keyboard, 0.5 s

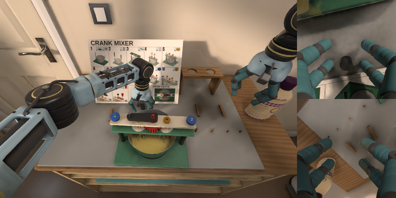R 300 317 288, 0 100 1, -77 -1 64, 40, tips 19 -28 131, 19 28 132, -19 28 131, -19 -28 131. L -33 551 398, -4 99 -13, -96 0 26, 42, tips 19 29 131, 19 -29 131, -19 -29 131, -19 29 131. Base. Head 0 50. Camera 1430, 0 77 64, 100 0 0

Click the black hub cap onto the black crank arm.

L> x26 thumb 0 -11 0 index 0 13 1 middle 0 14 -1 ring 0 -13 0
